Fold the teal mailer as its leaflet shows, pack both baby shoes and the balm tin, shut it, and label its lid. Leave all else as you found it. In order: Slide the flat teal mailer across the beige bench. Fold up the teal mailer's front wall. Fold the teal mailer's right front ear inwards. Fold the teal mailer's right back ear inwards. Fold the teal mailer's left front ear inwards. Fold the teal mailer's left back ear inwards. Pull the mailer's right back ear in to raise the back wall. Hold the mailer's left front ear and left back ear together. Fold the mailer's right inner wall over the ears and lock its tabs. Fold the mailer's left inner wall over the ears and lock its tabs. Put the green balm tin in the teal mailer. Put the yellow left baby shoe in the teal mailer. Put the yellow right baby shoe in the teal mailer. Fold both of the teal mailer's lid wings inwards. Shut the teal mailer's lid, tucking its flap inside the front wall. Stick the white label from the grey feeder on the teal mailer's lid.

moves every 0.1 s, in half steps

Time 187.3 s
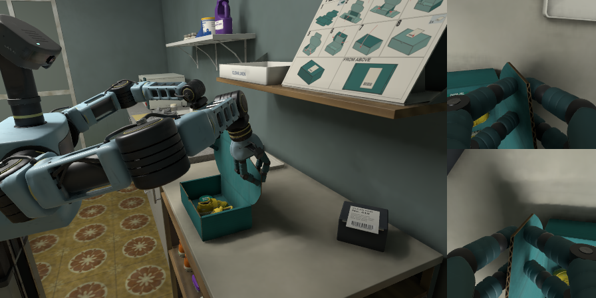C519 R519581431530594515412533466001t519492632i519509632m481509632r481492632e470533353 L490580505532594509587467536001t518507631i519489631m481490632r481508631e401532529

Rt500512493i500482490m500482490r500517490 Lt500494498i500507497m500508497r500494497
Rt500519489i500472482m500471482r500526483 Lt500486494i500518491m500521490r500484491
Rt500520488i500470480m500470480r500528481 Lt500480489i500528483m500530482r500474483
Ri500471482 Lt500480488i500529482m500531480r500473482
Rm500472482
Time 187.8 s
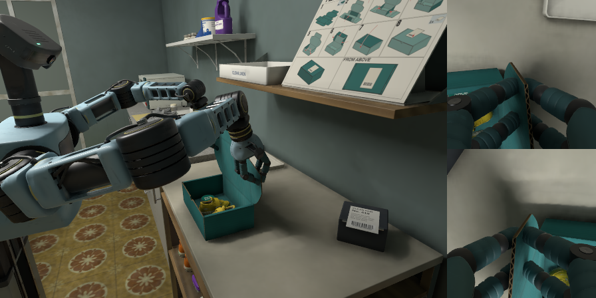C519 R519581431530594515412533466000t519494630i519507630m481507630r481494630e470533353 L490581505532594509587467536000t518505630i519491630m481493631r481506630e401532528

Lm500529481r500473482
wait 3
R492498499502530498500 L493500495502470498500
R484498501502560498500 L488500490501440496500
R474498502500586502500 L481498481498414500500
R466498503502596510500 L480498475493404505500
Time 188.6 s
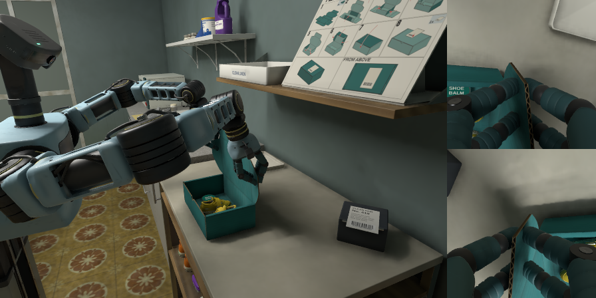C519 R517581431533594508406533490000t519494630i519507630m481507630r481494630e470531356 L489581504529594517576466556000t518505630i519492630m481493630r481506630e402531527

R465496508503602516500e500482561 L481498471487398510500
R465498512505604521500e500486563 L482498466482396511500
R466498518508604523500 L486498464479396509500
R467498522512604522500 L490498463477396508500
R469496523515602520500 L494498462474398504500
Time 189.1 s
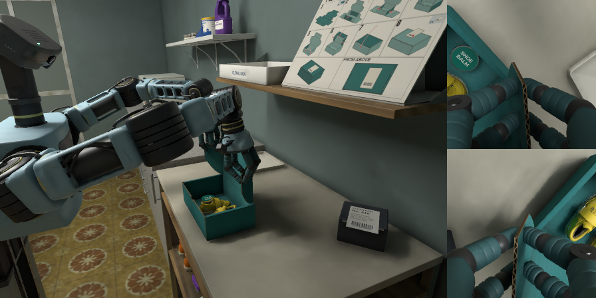C519 R511581433519598492420520557000t519494630i519507630m481507630r481494630e470529366 L485581498509598519520480596000t518505630i519492630m481493630r481506630e410529519

R474498525519598517500 L498498464474402500500
R478498524523588515500 L499498468473412494500
R481500519526574510500 L498500472474426488500
R475504510526552496500 L488504478485448480500e476496524
R469508499523532482500 L476510479496468472500
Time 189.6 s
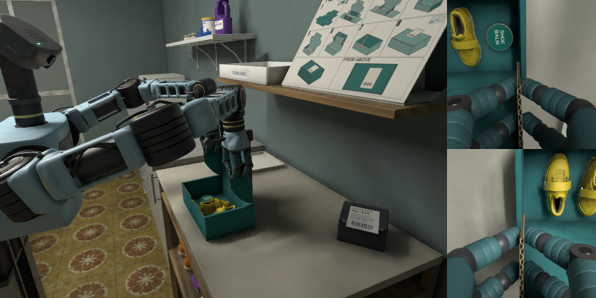C519 R507581438507600500465502594000t519495630i519508631m481507630r481494630e470530367 L485581492506600505462498592000t518504630i519491630m481493630r481505630e411530519

R462514490519514469500t500517490i500471480m500471481 L467514481507486466500t500482490
R459518484516502463500 L461518482512498462500
R461522484514496461500 L459524486516504461500
R463526484516492461500 L462528488516506461500
R465528485520490462500e486498439 L464530490512508460500
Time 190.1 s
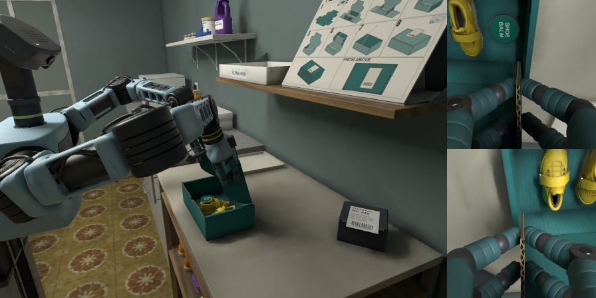C519 R500585435532594512469499595000t519495629i519507630m481507631r481495630e469529354 L479585489531594513457501590000t518504630i519491630m481492631r481505630e400528527

R465532483525488464500e488514435 L464532490507512458500
R465534485527486465500e497556432 L466536487503516457500e454572554
R468536487527484465500e505614428 L466538489503516457500e455624560
R474534488525486466500e501638433 L470536493505514459500e460648553
R478534487521486466500 L475536496508512460500t500483490i500529481
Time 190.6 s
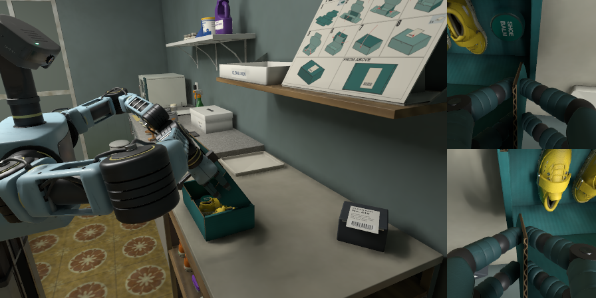C519 R494592433552580531459491591000t519495629i519508631m481506630r481494630e468542339 L473592487559580513468509594000t518503630i519491631m481493631r481505630e390543538

R480534489517492467500 L479536497510508462500
R480534491515494467500e481626471 L481536497511506466500e464622506
R485532494513498469500e478622479 L485534496511502470500e469618499
R489528494510500474500t500516492e475598484 L488530498510500474500e473596494
R493518495507500481500e482560491 L492522499507500483500e481560493
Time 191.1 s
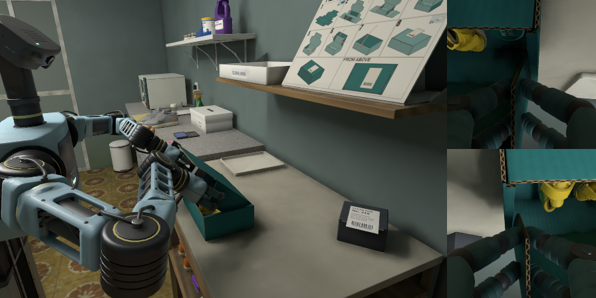C519 R491598431566562541454491588000t519495629i519508631m481507631r481494630e464565333 L469598486577563515474509596000t518503629i519491631m481492631r481505630e383566540

hold
L498506500t500484491i500530480m500530480
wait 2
Rt500512494i500476486m500477486r500521488
Rt500504498i500491496m500492496r500507496
Rt500499500i500501500m500501500r500499500
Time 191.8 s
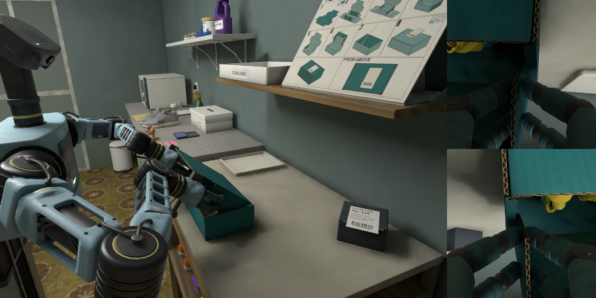C519 R491599431569559542453492588000t519495629i519508631m481508631r481494630e463569332 L469599486579559516474508596000t518503629i519491631m481492631r481505629e382569539

Rt500497500i500503500m500503500r500497500
Rt500495500i500505500m500504500r500495500
Rt500491501i500508500m500508500r500491501
Rt500490501i500506500m500507500r500492501
Rt500493501
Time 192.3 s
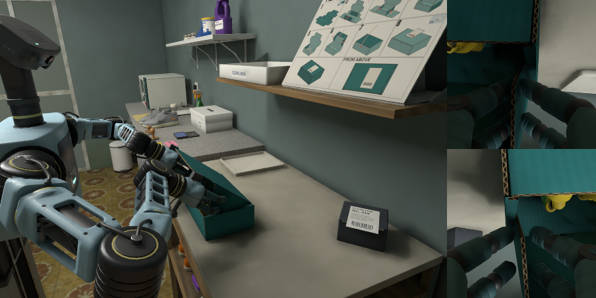C519 R491599431569559542453492588015t519485630i519516631m481515631r481485631e463569332 L469599486579559516474508596000t518503629i519491631m481492631r481505629e382569539

R498500500t500498501m500502500 Lt500485492r500475484
hold
R496498499498500502500t500501500
R478496491494500515500
R459492482488500528500
R439490475484500539500
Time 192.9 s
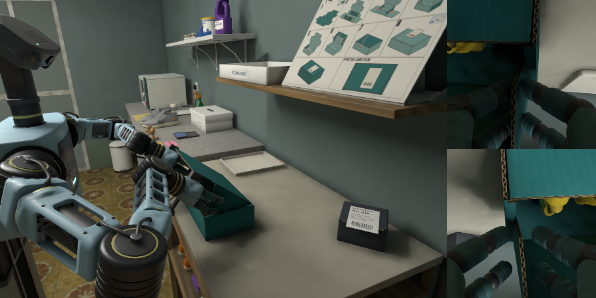C519 R488599430565564541454491588018t519483631i519517631m481517631r481483631e463568332 L469599486579559516474508596000t518504630i519491631m481492631r481505629e382569539

R435488472481500544500
R442488469481500544500
R460488466482500541500t500494500i500506500m500506500r500494500
R488490451487500532500
R514490435489500522500
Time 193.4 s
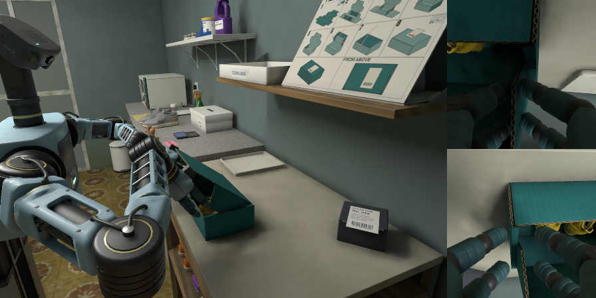C519 R478597423544584532457489589026t519479631i519521631m481521631r481479631e463564331 L469599486579559516474508596000t518504630i519491630m481492631r481505629e382569539

R537482415490496516500 Li500531479m500530479
R548470407486488512500
R545454426476464502500
R533440456466438489500e492468487
R522428486460420480500e517474518
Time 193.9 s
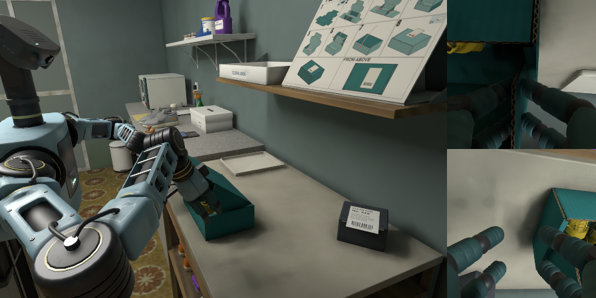C519 R486591408534590527443497582030t519477631i519523631m481523631r481477631e455557319 L469599486579559516474508596000t518504630i519491630m481492631r481505629e382569539

R515420504456412477500e531472531
R512416510456408477500
R512414512456408477500
R512414512456408477500
R510414515455408475500
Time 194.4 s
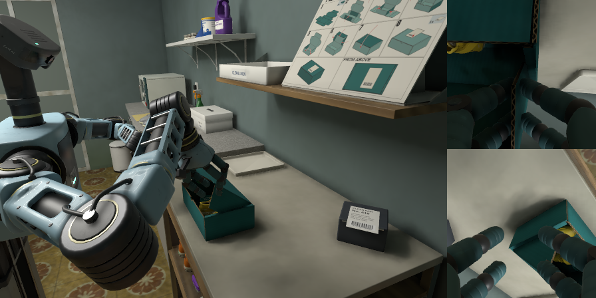C519 R489574409534592521408527529030t519477631i519523631m481523631r481477631e462552327 L469599486579559516474508596000t518504630i519491630m481492631r481505629e382569539

R507418519455408475500
R502426528460412476500t500494500i500506500m500506500r500494500
R493442560469432481500t500482500i500518500m500518500r500482500e527444567
R481456594480456487500t500472500i500529500m500529500r500471500e526428585
R469474624t500474500i500527500m500527500r500473500e528430609 Lt500486493i500531478m500531478r500476485
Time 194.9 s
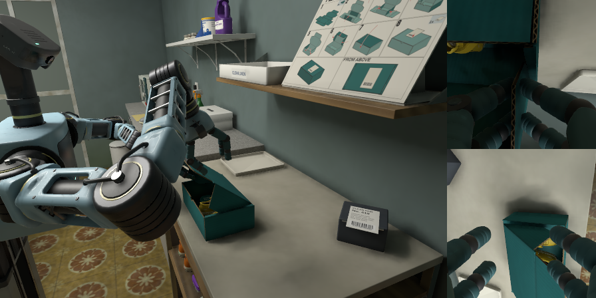C519 R490560417537592516414540469062t519460632i519538632m481538632r481462632e468542340 L469599486579559516474508596000t518504630i519491630m481492631r481505629e382569539

R462486642m500518499e524444626
R457496651i500509499e513444634
R457502651502500500500e504452635
R460510640
R467520621
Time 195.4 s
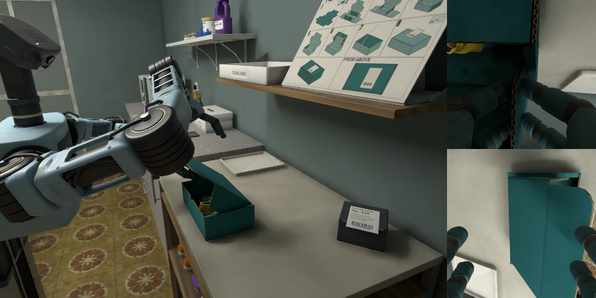C519 R482559447537592515416540464095t519444631i519556631m481556631r481445631e471531366 L469599486579559516474508596000t518504630i519491630m481492631r481505629e382569539

R481536582
R493544546
R501538516
hold
hold
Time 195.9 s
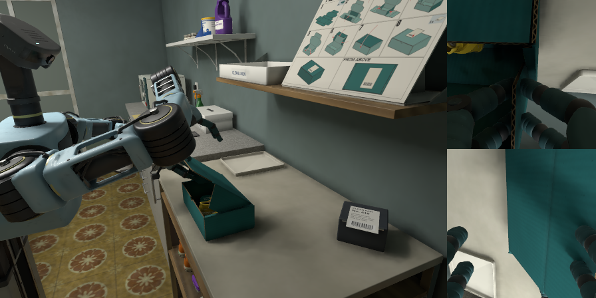C519 R480566458537591515416541465096t519444631i519556631m481556631r481444631e470532376 L469599486579559516474508596000t518504630i519491630m481492631r481505629e382569539

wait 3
Lt500489495i500525485m500525485r500482490
Lt500496498i500509496m500509496r500494497
Lt500501500i500499500m500499500r500501500
Lt500503500i500497500m500497500r500503500
Lt500505500i500495500m500496500r500505500
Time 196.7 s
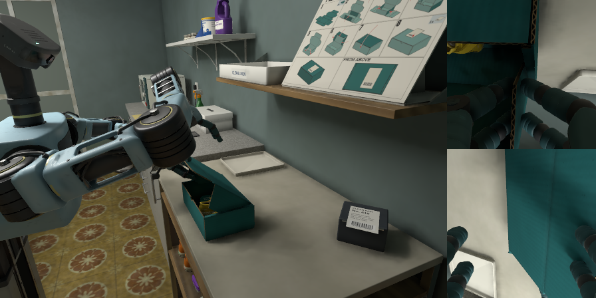C519 R480566458537591516416541465096t519444631i519556631m481556631r481444631e471533375 L469599486579559516474508596001t518506630i519489631m481489631r481507630e382569539

Lt500511501i500491500m500492500r500511501
Lt500512500i500495500m500494499r500509501
Lt500507500
Lt500501500m500499500
Rm500501500
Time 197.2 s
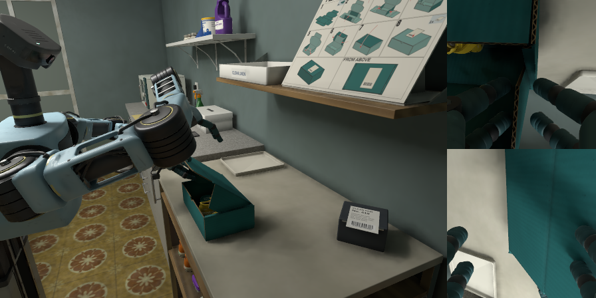C519 R480566458537591516416541465096t519444631i519556631m481556631r481444631e471532375 L469599486579559516474508596018t518517631i519483631m481483631r481517631e382569539

L495498497
L478496489494500513500
L456494481488500528500
L439490473484500539500
L433488472483500543500
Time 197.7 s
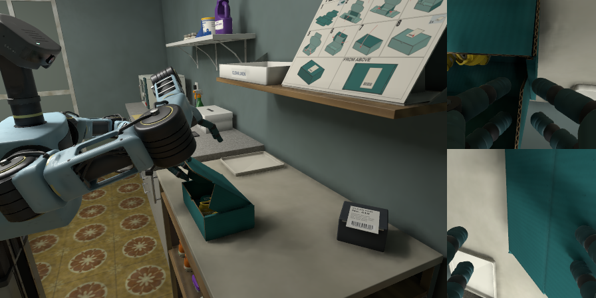C519 R480566458537591516416541465096t519444631i519556631m481556631r481444631e471532375 L462599483569571512473510596017t518517631i519483631m481483631r481517631e382568540

L438488480483500543500
L448488494484500541500t500506500i500494500m500494500r500506500
L459488521487500532500
R498502498 L466490552492500524500
R491510495 L471490586493500519500
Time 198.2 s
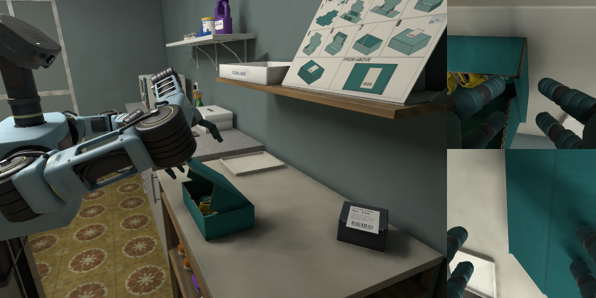C519 R480566458537591516415541465096t519444631i519556631m481556631r481444631e471533375 L453597486551586505470513595029t518522631i519477631m481477631r481522631e379564542

R482520491500500498500m500502500 L477488607497506517500
R478528489 L491486597510538511500
R478530489 L510486573526574500500
R480528489502500498500 L528484548539602494500
R482528489m500502499 L542482536545616491500e496490501
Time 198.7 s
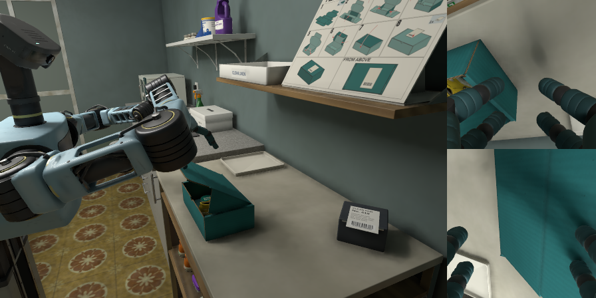C519 R476571456539591516416542465096t519444631i519556631m481556632r481444631e471534374 L453594503547588496509499600029t518523631i519477631m481477631r481523631e363559544

R482528491502500498500 L548482531547620490500e514492500
R484528490 L551482530547620488500
R482530491500500498500 L553480530547620488500
R484530490 L553480530547620488500
R484530490 L553480528547620488500
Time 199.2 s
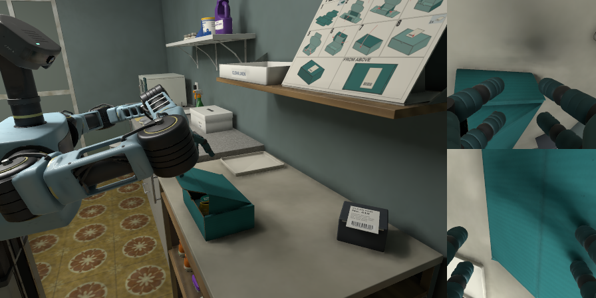C519 R473577455540590516417543466096t519444631i519556631m481556631r481444631e472537373 L464591509545588484579470554029t518523631i519477631m481477631r481523631e368558544

R487530492502500498500 L553480526547620488500
R487530492 L554482522546620486500
R487530492m500503500 L557484513546618486500t500507500i500494500m500494500r500507500
R489530492 L569492491541606487500t500519500i500482500m500482500r500518500
R489530492502500498500 L583500464535592488500t500524500i500476500m500476500r500524500
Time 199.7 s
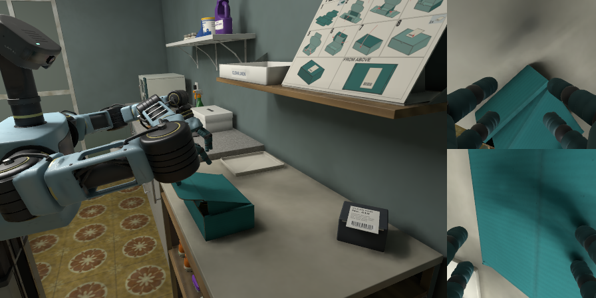C519 R471584454541590517417544466096t519444631i519556631m481556631r481444631e473539372 L477588512536591478586458470052t518535631i519467631m481467632r481533631e382559541

R491532493m500502499 L597512436529574489500r500519500
R491532493 L604520414524562488500
R491532493500500498500 L605526400520556489500
R491530493 L606528394518552489500
R491532495502500498500 L606528394518552489500
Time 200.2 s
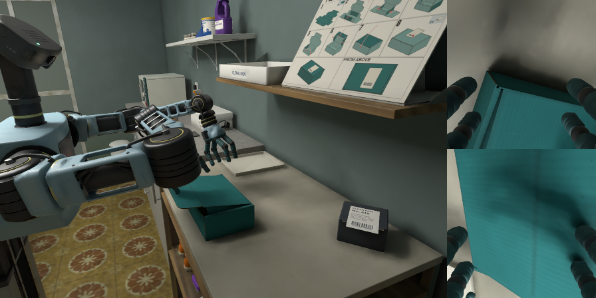C519 R469590453542589517418545466096t519444631i519556631m481556631r481444631e473542372 L498593495531592476561461431079t518548631i519452631m481452631r481548631e406559528

R493532495 L604530394516550489500
R493532497502498498500 L599542399515546490500
R495532497 L584560405511540494500
R500542498501500496500m500501500 L556580422506528499500
R504548501501500496500 L525588439501516506500
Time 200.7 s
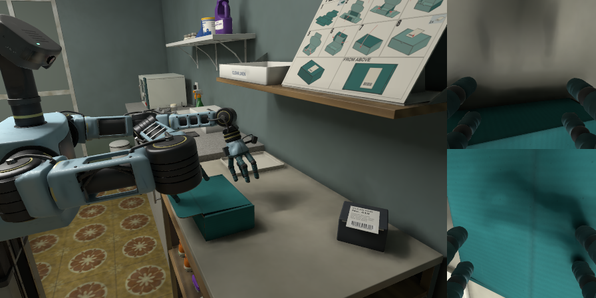C519 R469598453543588518418547466096t519444631i519556631m481558630r481444631e473545372 L516604476527593474537465414080t518548631i519452631m481452631r481548631e424558504

R509550505503500491500 L495578458498508511500
R513544506503500491500m500499501e501514504 L475558472496506513500
R518538509504500489500 L475532484495504509500
R520528509i500499501m500498501
R502502502503500493500
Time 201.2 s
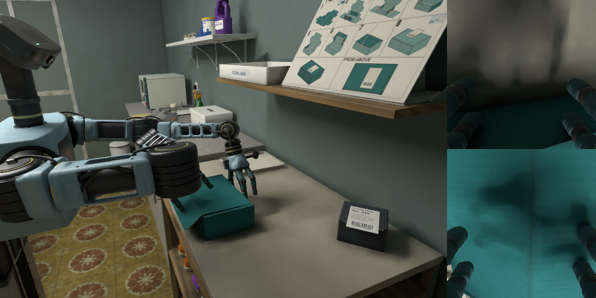C519 R472605454547586519421551467098t519444631i519558631m481559631r481444631e474548373 L513613472519594471535466413080t518548631i519452631m481452631r481548631e426562498

R483474493i500498501m500497501
R474442490m500496501
R474424490i500497501
R476424490501500496500
R476436490501500496500i500499500
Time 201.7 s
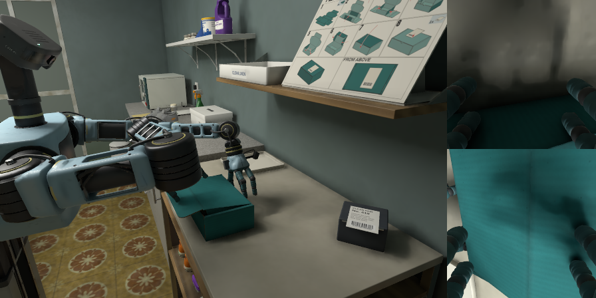C519 R468594452549585520422553468095t519444631i519555632m481555632r481444631e473544372 L513614472519594471536466413080t518548631i519452631m481452631r481548631e426562498

R481460493501500496500m500500499
Ri500501500
Rm500501500
Rm500501500
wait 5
L494500499
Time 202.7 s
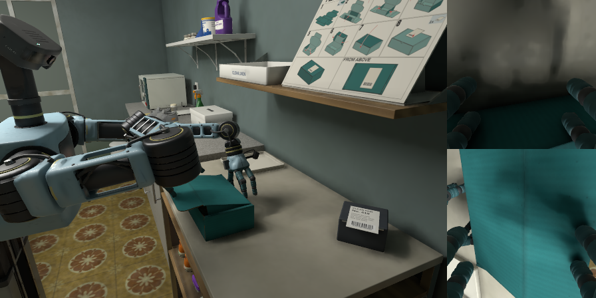C519 R466590452550584521422554468096t519444631i519556632m481556631r481444631e473541373 L513614472519594471536466413080t518548631i519452631m481452631r481548631e426563498

Ri500500499
Lm500501499
hold
hold
R481498495
R466502489 Lm500499500
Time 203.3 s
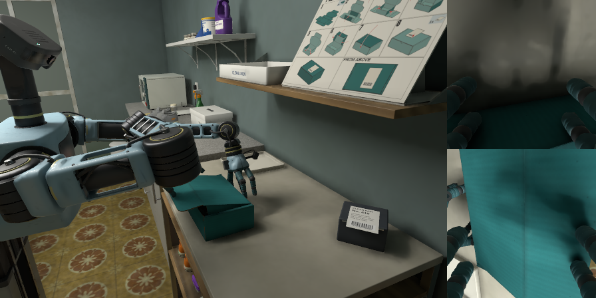C519 R466590451550584521422554468096t519444631i519556631m481556631r481444631e473541373 L513614472519594471536466413080t518548631i519452631m481453630r481548631e426563499

R464512488
R474524492 Lm500499501
R494524499
R509518505 Lm500499501
R524512510
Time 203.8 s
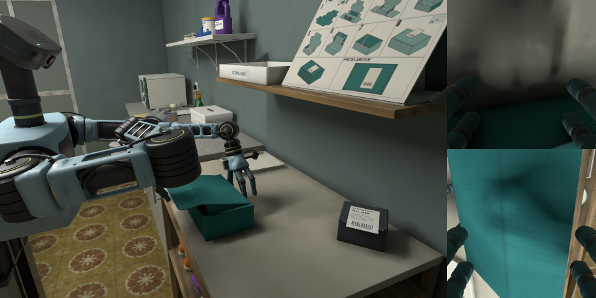C519 R462594450550584521422554468096t519444631i519556631m481556631r481444631e473543374 L513614472519594471536466413080t518548631i519452631m481451631r481548631e426563499

R532514513
R532516513 Lm500501500
R526516510
R522516509
R522514509
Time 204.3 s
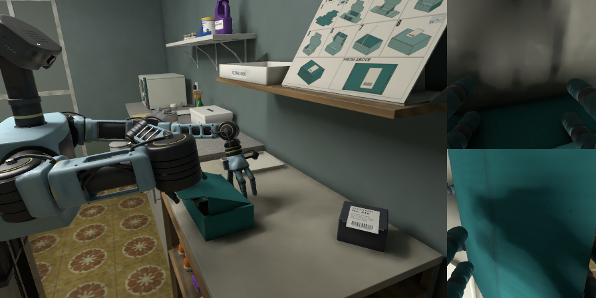C519 R468597453550584521422554468096t519444631i519556631m481556631r481444631e473545373 L513614472519594471536466413080t518548631i519452631m481452631r481548631e426563499

R528512512e500500500
R535508515
R541504518i500500501
R541502516
R515494506m500498501
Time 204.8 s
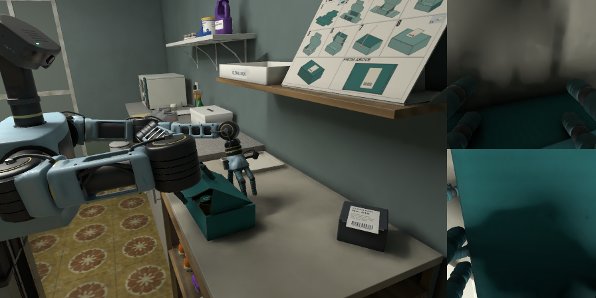C519 R474598456550584521423554468099t519443631i519558631m481558630r481443631e473545373 L513614472519594471535465413080t518548631i519452631m481452631r481548631e426563498

R483486493i500498501m500497501
R459474482t500502500i500497501
R446462478m500497501
R446456478
R452458479m500499500 Lm500501499
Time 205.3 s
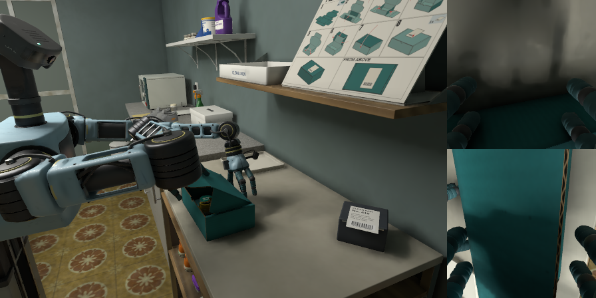C519 R468593453550584521423555468095t519444631i519556632m481555631r481444631e473542373 L513614472519594471536466413080t518548631i519452631m481452631r481548631e426563499

R468470487i500500499m500501500
R483484493
hold
Ri500501500
Lm500499500
Lm500499501
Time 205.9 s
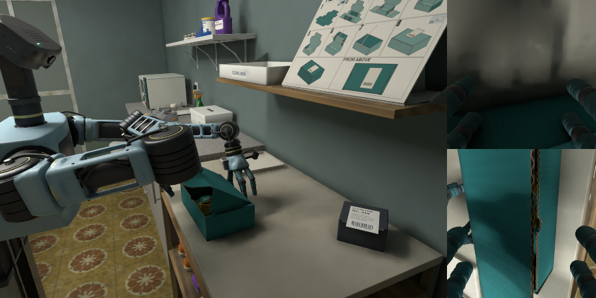C519 R465589451550584521422554468096t519444631i519556631m481556631r481444631e473541373 L513614472519594471536466413080t518548631i519452631m481452630r481548631e426563499

R498482498500498500500
R498454498500496500500
R502428498
R508412499
R510422500
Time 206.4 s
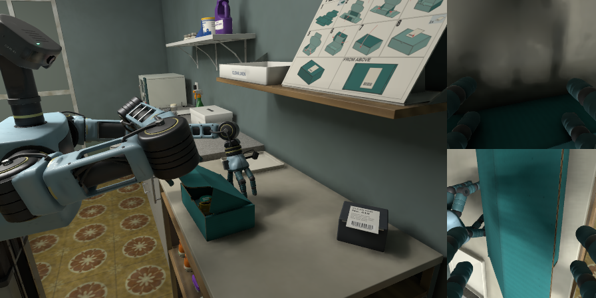C519 R465578451550584522423554467096t519444631i519556631m481556631r481444631e472537372 L513614472520594471536466413080t518548631i519452631m481452631r481548631e426563499

R508450501
hold
hold
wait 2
R505502503500498500500
R511506504
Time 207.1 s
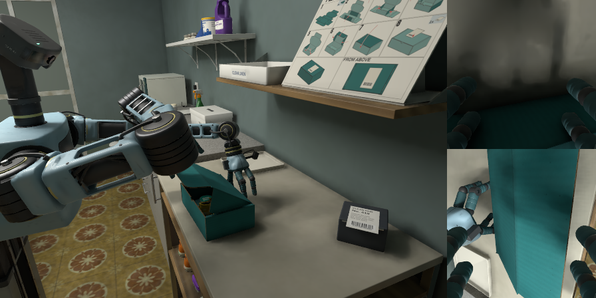C519 R466574451550584522423554466096t519444631i519556631m481556631r481444631e472535371 L513614472520594471536466413080t518548631i519452631m481452631r481548631e426563499

R513516506
R511526504
R509536505
R509542507
R511548506
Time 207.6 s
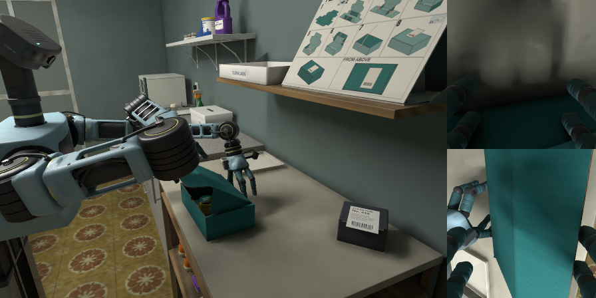C519 R469580453549584522423554466096t519444631i519557631m481556631r481444631e472538371 L513614472519594471536466413080t518548631i519452631m481452631r481548631e426563499

R511550506
R515550508
R522548509e504516497
R528546512e502516502 Lm500501499
R535542515
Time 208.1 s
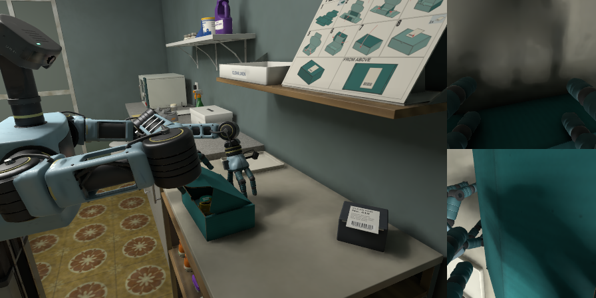C519 R473590455549584522423554466096t519444631i519557631m481556631r481444631e473542371 L513614472519594471536466413080t518548631i519452631m481452631r481548631e426563499

R541536518
R542530520i500499500m500499500
R515514508
R481496493 Lm500499500
R452480479m500498500
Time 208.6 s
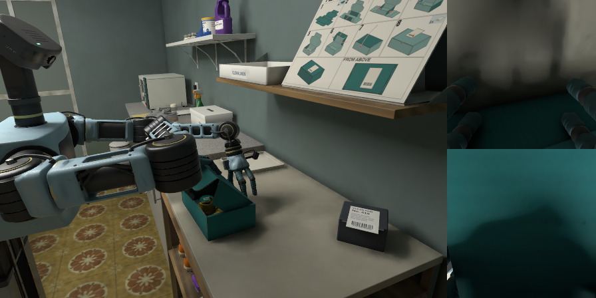C519 R478595457549584522423554466096t519444631i519556631m481557631r481444631e473544372 L513614472519594471536465413080t518548631i519452631m481453630r481548631e426563499

R439466473 Lm500499501
R437452472
R439446473
R456458481500500500500m500501500
hold
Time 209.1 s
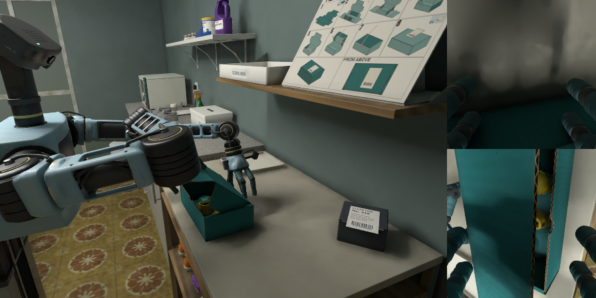C519 R467587452550584522423555466096t519444631i519556631m481555631r481444631e473540371 L513614472519594471536466413080t518548631i519452631m481452631r481548631e426563499

R491490495
hold
hold
hold
R500464502
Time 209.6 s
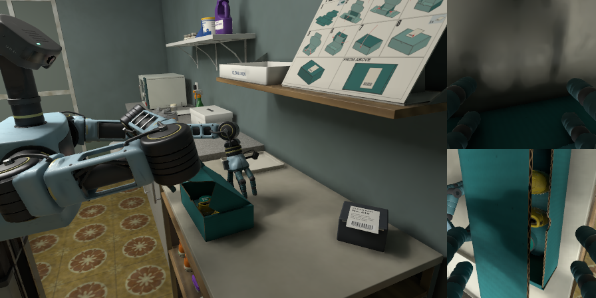C519 R466585451550584522423554466096t519444631i519556631m481556631r481444631e473540371 L513614472520594471536466413080t518548631i519452631m481452631r481548631e426563499

R507430505500502500500
R516402510
R524400512
R531428515
R535464515
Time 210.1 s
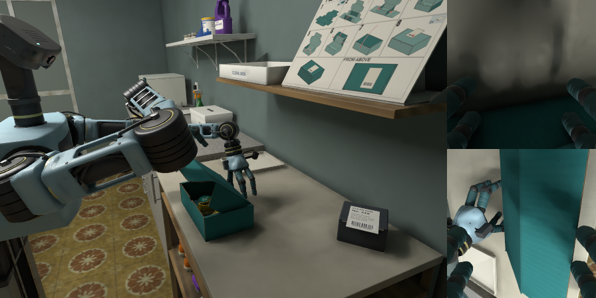C519 R470569453549584522423554466096t519444631i519556631m481556631r481444631e471533371 L513614472520594471536466413080t518548631i519452631m481452631r481548631e426563499

R526502510
R513524504
R500544500
R496556499
R498564500502500498500
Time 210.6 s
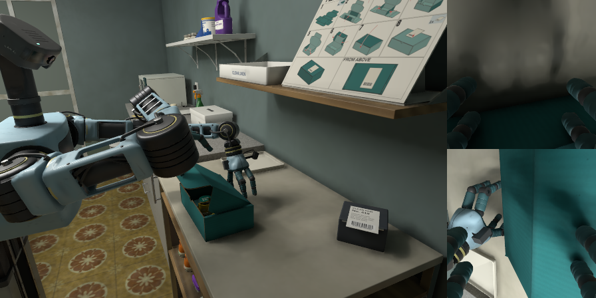C519 R473575454550584522423554467096t519444631i519556631m481556631r481444631e472536371 L513614471520594471536466413080t518548631i519452631m481452631r481548631e426563499

R502564502501500496500e506522497
R507558503503500493500
R511552504503500493500
R515544508503500493500
R520536509503500493500
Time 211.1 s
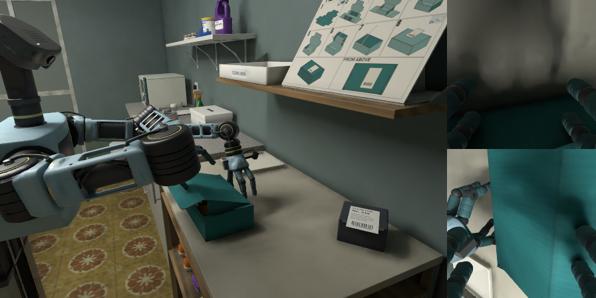C519 R475586455553582523425557468096t519444631i519556631m481557631r481444631e473540371 L513614471520594471536466413080t518548631i519452631m481452631r481548631e426563499

R515524508
hold
Rm500498501
hold
hold
R485492494498500500500
